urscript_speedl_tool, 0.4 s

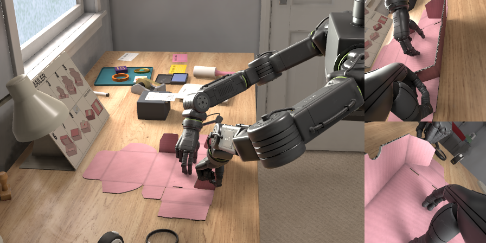R 11 825 1421, 0 100 -1, -33 -1 -94, 59, tips 10 1 104, 19 71 105, 5 73 104, -8 34 55, -18 33 49. L 74 789 1243, 8 99 -12, 53 -14 -84, 0, tips 14 -35 90, 16 -41 91, 5 -36 55, -8 -33 50, -18 -33 45. Base. Camera 1590, -1 43 90, 100 2 0

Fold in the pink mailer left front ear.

speedl(in_tool([0.000, 0.000, 0.000, 0.00, 0.00, 0.00]), a=5) # right
rq_move(65) # right
set_thumb([0.000, 0.000, 0.000]) # right
set_index([0.000, 0.000, 0.000]) # right
set_middle([0.000, 0.000, 0.000]) # right
set_ring([0.000, 0.000, 0.000]) # right
set_little([0.000, 0.000, 0.000]) # right
speedl(in_tool([-0.023, -0.091, -0.020, 0.00, -0.07, 0.45]), a=5) # left
rq_move(255) # left
set_thumb([0.000, 0.000, 0.000]) # left
set_index([0.000, 0.000, 0.000]) # left
set_middle([0.000, -0.004, -0.005]) # left
set_ring([0.000, -0.001, -0.003]) # left
set_little([-0.001, -0.003, -0.004]) # left
set_base([0.000, 0.000, 0.000])
